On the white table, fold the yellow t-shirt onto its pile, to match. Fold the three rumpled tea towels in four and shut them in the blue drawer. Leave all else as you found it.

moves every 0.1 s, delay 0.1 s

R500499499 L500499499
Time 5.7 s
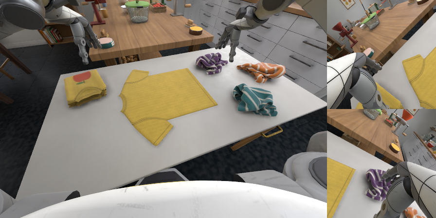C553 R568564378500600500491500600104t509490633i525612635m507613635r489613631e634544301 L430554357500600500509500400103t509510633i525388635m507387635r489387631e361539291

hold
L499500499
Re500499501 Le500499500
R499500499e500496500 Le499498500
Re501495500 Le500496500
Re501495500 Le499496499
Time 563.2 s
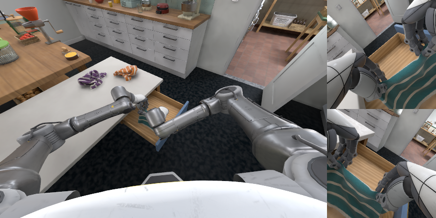C553 R492658349486599507548500588000t518547631i525562634m506564635r489560631e573592330 L464658368500600497433498426000t518452631i525436635m506437635r489440631e383606291

R510503511499500501500t500512495 L509504511500500501500t500488495
R509504510t500512495 L509504511499500501500t500488495
R509506511499500501500t500512495 L508505511499499501500t500488495
R508507510499500502500t500512495 L508506510499499501500t500488495
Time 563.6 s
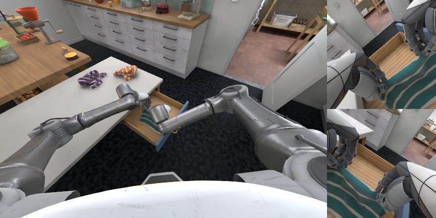C553 R496661354485599506547502588000t518547631i525562634m506564635r489560631e578592329 L467660373499600495433496426000t518452631i525436635m506437635r489440631e389606296

R508507510499500502500t500512495 L508506510499500501500t500488495
R509507510499500501500t500512495 L508508510499500501500t500488495
R508508510499500501500t500512495 L508509510499500501500t500489495
R508509510499500501500t500512495e506497500 L508508510499500501500t500489495
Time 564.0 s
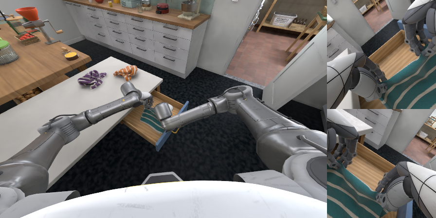C553 R499664358483599504547505588000t518547631i525562634m506564635r489560631e581592328 L470664378498600493434493425000t518452631i525436635m506437635r489440631e395607300

R508509510498500501500t500512495 L507508509499500501500t500488495
R508508510498500501500t500512495 L508509509499500501500t500488495
R508509509t500512495 L508509510499500501500t500488495
R507509509499500502500t500512495 L508508509499500501500t500488495
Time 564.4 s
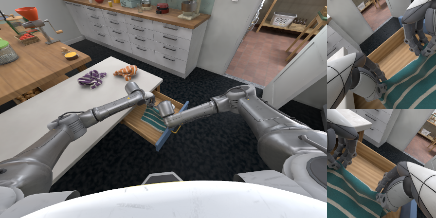C553 R502668363482598501547508588000t518547631i525562634m506564635r489560631e583591328 L474668382496599491434491426000t518452631i525436635m506437635r489440631e401607304

R507509509t500512495 L507509509499499502500t500488495
R508508509499500501500t500512495 L507509509t500488495
R508509509499499501500t500512495 L506509509499500501500t500488495
R507509509499500501500t500512495 L507509509499500501500t500488495
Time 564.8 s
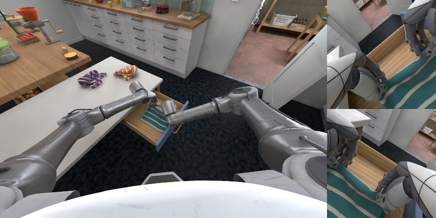C553 R504672366480598499547510588000t518547631i525562634m506564635r489560631e585592327 L476672386495599489434488426000t518452631i525436635m506437635r489440631e406607306

R507509509499500501500t500512495 L507509509499500501500t500488495
R507509509499500501500t500512495 L507509509499500501500t500488495
R507509509499500501500t500512495e501499500 L507509508499500501500t500488495
R507509509499500501500t500512495 L507508508t500488495
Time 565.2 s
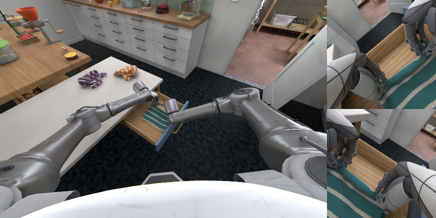C553 R508677371479598497546513588000t518547631i525562634m506564635r489560631e586592326 L480677391493599486434485426000t518452631i525436635m506437635r489440631e416606310

R507508509499500501500t500512495 L507508509499500501500t500488495
R507509509498500502500t500512495 L507508509499499502500t500488495
R508508510498500502500t500512495 L507507510499499502500t500488495
R507506509t500512495 L507506509499500501500t500488495
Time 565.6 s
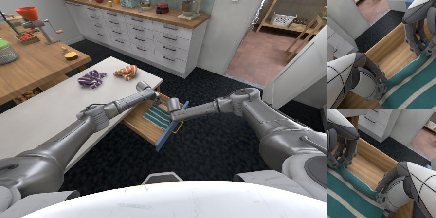C553 R510681375477597495546516587000t518547631i525562634m506564635r489560631e587593325 L482681394491598484435482426000t518452631i525436635m506437635r489440631e423605313

R506505508499500501500t500512495 L506506508499500501500t500488495
R505504506t500512495 L505504506t500488495
R504502504t500512495 L504502503500500501500t500488495
R501500502500500500500t500512495 Lt500488495
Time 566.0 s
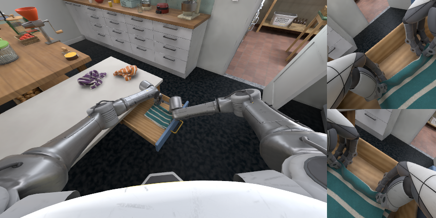C553 R513684378475597493545518587000t518547631i525562634m506564635r489560631e587593325 L485684398490598482435480426000t518452631i525436635m506437635r489440631e433603315

R500499500t500512495 L500498499t500488495
Rt500512495 Lt500488495
Rt500512495 Lt500488495
Rt500512495 Lt500488495
Rt500512495 Lt500488495
Rt500512495 L498499498t500488495
Rt500512495 Lt500488495
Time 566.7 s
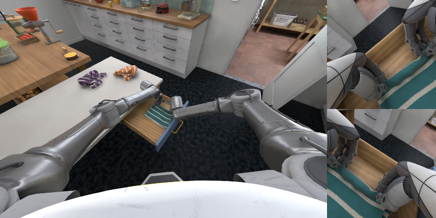C553 R514684379475597492545518587000t518547631i525562634m506564635r489560631e587593325 L485684399490598482435480426000t518452631i525436635m506437635r489440631e435602316

Rt500512495 Lt500489495
Rt500512495 L499498498t500489495
Rt500512495 Lt500488495
Rt500512495 Lt500488495
Rt500512495 Lt500488495
Rt500512495 Lt500488495
Rt500512495 Lt500488495
R499501500501500499500t500512495 L500500499501500499500t500488495
R498503500502499498500t500512495 L500502499503500498500t500488495
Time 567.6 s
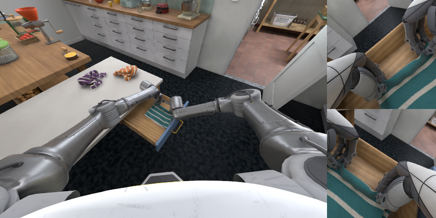C553 R514684379475597492545518587000t518547631i525562634m506564635r489560631e587593325 L485684399490598482435480426000t518452631i525436635m506437635r489440631e434602316

R498503499502499498500t500512495 L500502499t500488495
Rt500512495 L499500499501500499500t500488495
Rt500512495 L500499498t500488495
Rt500512495 Lt500489495
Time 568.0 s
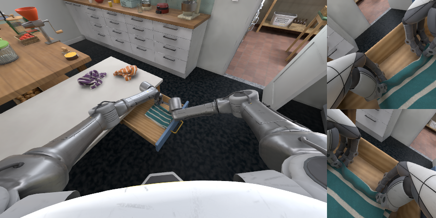C553 R513686379478597494545515588000t518547631i525562634m506564635r489560631e586594325 L485685399491598485435483426000t518452631i525436635m506437635r489440631e434604315

Rt500512495 Lt500489495
Rt500512495 Lt500488495
Rt500512495m500495498 Lt500488495
R500499500t500507497i499495498m500497498r500502500 L500499499t500493497i498508497m500502498r500498501
R501499501t498494501i499503500m500504500r500509500 Lt498507501i499499500m500496500r500491501
R501499501t497482503i500511501m500510501 L501498500t496519503i500490501m500489501r500487500
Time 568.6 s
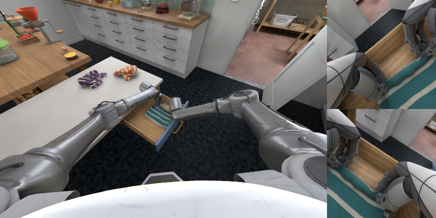C553 R513686380478597494545516588000t518547631i525562634m506564634r489561631e586594325 L485685399492598484435483426000t518452631i525436635m506436634r489439631e434603315

R501498501t496479503i500513502m500511501r500513500 L501498501t496522503i501488501m500488501r500490499
R501498501r500510500 Lt497517502r500491500
R502499501 L500499500i500496500m500497500
R501499501i500501500 L501499500t500502500
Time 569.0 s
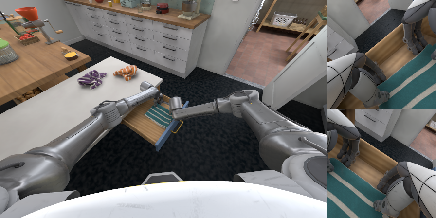C553 R514685381477597494545516588032t515527634i525575636m506575635r489575631e586594325 L486685400492598484435483426032t515473634i525425636m506424635r489426631e436603315

R501499501501501501500 L501498500r500499500
R501499501 L501498500
R501499501500500500500 L501498500
R501499501 L501499500
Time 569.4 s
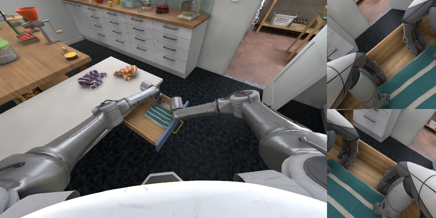C553 R515685381477597495546515588034t514525634i525575636m506576635r489577631e587594325 L486686401492598484435483426033t514474634i525424636m506424635r489424632e438602316

R501499501 L500499500
Re497497502
L500498498
hold
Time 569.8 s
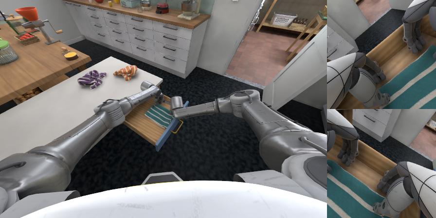C553 R515686382477597495545516588034t514525634i525575636m506576635r489577631e587593325 L487686402492598484435483426033t514474634i525424636m506424635r489424631e440602316

hold
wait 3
R499498500 L499498497
hold
hold
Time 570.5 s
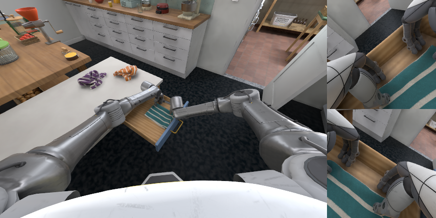C553 R515686382477597495545516588034t514525634i525575636m506576635r489577631e586593325 L487686402491598484435483426033t514474634i525424636m506424635r489424631e440602316

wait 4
R499490498502500499500 L500488497502501499500
R499479497503500498500 L499477496503501498500
R499468496504500497500 L497467495504500497500
R499462494504501496500e505482507 L498460494505500496500e464497499
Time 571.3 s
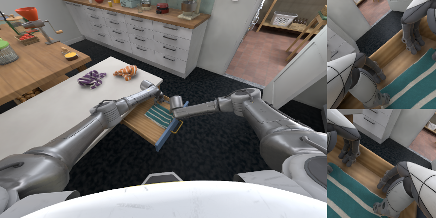C553 R515682382478598497545513588034t514525634i525575636m506576635r489577631e587592325 L487682401492599487434485426033t514474634i525424636m506424635r489424631e433602315

R497459491504501496500e504479508 L498457492505501496500e465494499
R495458489504500496500e502479508 L497457490504501496500
R494458487504500497500e501481507 L496458488503500496500
R495459485503500497500t500499500i500501500m500501500r500501500e501482506 L496458487503500497500t500502500i500498500m500498500r500498500
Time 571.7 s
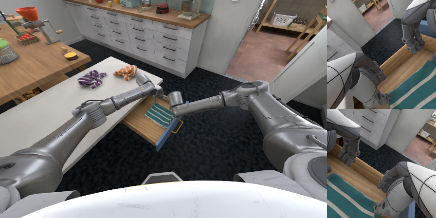C553 R514662379484599505547504588034t514525634i525575636m506576635r489577631e591582329 L487662398498600495433495426033t514474634i525424636m506424635r489424631e414600313

R497460487503499497500t500497500i500503500m500503500r500503500e502480506 L494460485503499498500t500503500i500497500m500497500r500497500
R499463491502497497500 L492463485502498498500
R502465495499492496500 L490466484500494499500
R504466497497488496500 L489466483498490500500
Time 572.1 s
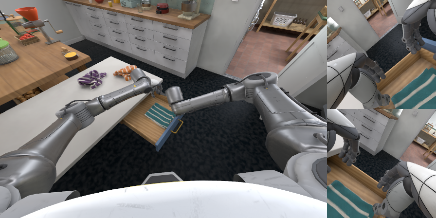C553 R513646374487599508544498590039t514523634i525578636m506578635r489579631e594572331 L484646393501600500435501424039t514477634i525422636m506421635r489421632e404598311

R506467497496486497500 L487467481497489501500
R508469497496486497500e516468498 L485468479497489502500
R510469498496486496500e515468497 L483470476497489502500
R511470499496486496500e515470495 L481471474498488502500
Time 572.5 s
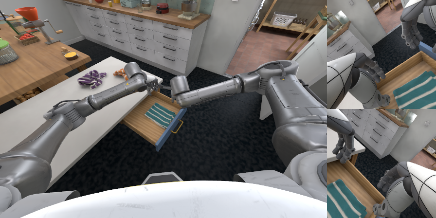C553 R516633373491600501525501597040t514523634i525578636m506579635r489580631e600559330 L478632385500600497449498414039t514477634i525421636m506421635r489421632e396596308

R512472500496485497500e518471492 L479472472498488502500
R514474501497486497500e517472492 L478474470497489502500
R515477502497487497500 L479478471497490502500
R515479503497489498500 L480480473497491502500
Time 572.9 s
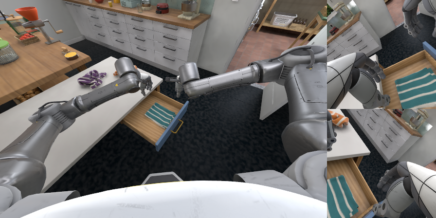C553 R522621374497600495504505600040t514523634i525578636m506579635r489580631e608547326 L469621373499600495464495407039t514477634i525421636m506421635r489421632e388593304

R513485503498491498500 L484486478497492501500
R509489503499494498500 L488490484498495501500
R505495502499497499500 L493495491499497501500
hold
